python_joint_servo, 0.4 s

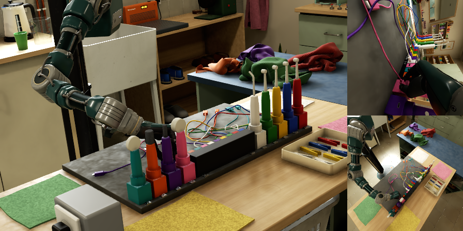R joints -21 47 37 75 97 -56 -116, 398 -602 61, 51 -35 -78, 63 78 6, 0, tips 16 35 124, 16 56 125, 6 45 63, -10 43 56, -22 42 51. Torso joints 784. Base. Camera 688 -1991 710, -18 92 -34, 98 16 -8
arm.servo_j([-0.373, 0.817, 0.640, 1.309, 1.693, -0.976, -2.019])
arm.gripper.move(0.000)
arm.move_thumb(0.016, 0.035, 0.124)
arm.move_index(0.016, 0.056, 0.125)
arm.move_middle(0.006, 0.045, 0.063)
arm.move_ring(-0.010, 0.043, 0.056)
arm.move_little(-0.022, 0.042, 0.051)
torso.move(0.784)
base.move(0.000, 0.000, 0.000)

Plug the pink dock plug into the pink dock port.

arm.servo_j([-0.381, 0.811, 0.648, 1.319, 1.692, -0.970, -2.019])
arm.gripper.move(0.002)
arm.move_thumb(0.016, 0.034, 0.124)
arm.move_index(0.016, 0.058, 0.125)
arm.move_ring(-0.010, 0.044, 0.055)
arm.move_little(-0.021, 0.042, 0.051)
